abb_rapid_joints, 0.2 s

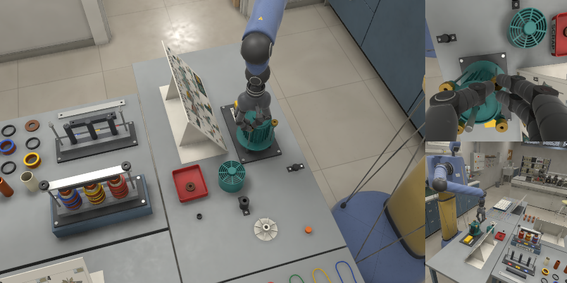R joints 88 50 -105 111 -75 -8 160, 675 -300 200, 0 0 -100, 98 -17 0, 1, tips 0 -14 176, 15 9 176, -15 10 176. Torso joints 899. Base. Camera 1033 484 1357, -15 -54 -83, -96 27 0
MoveAbsJ [87.8,50.2,-105.4,110.9,-74.6,-7.5,159.9], vmax, fine, tool0;
g_MoveTo 0.9;
Set_thumb [0.0,-14.0,175.6];
Set_index [15.2,8.9,175.6];
Set_middle [-15.2,10.0,176.2];
Set_torso [898.6];
Set_base [0.0,0.0,0.0];

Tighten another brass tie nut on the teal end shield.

MoveAbsJ [90.9,50.0,-108.2,111.7,-73.8,-5.9,140.2], vmax, fine, tool0;
g_MoveTo 16.3;
Set_thumb [0.0,-19.0,176.6];
Set_index [15.2,20.9,178.6];
Set_middle [-15.2,18.6,178.2];
Set_torso [891.0];
